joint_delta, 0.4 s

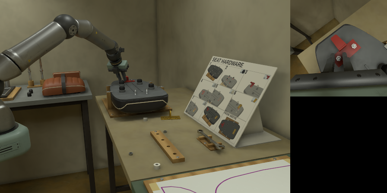R joints 2 56 23 62 -19 35 -5, 806 153 120, 47 20 -86, 40 -92 1, 21. Torso joints 508. Base. Camera -273 -1050 418, 70 67 -25, 68 -73 -4

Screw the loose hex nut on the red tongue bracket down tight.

R574557631436513581245479 B500500500
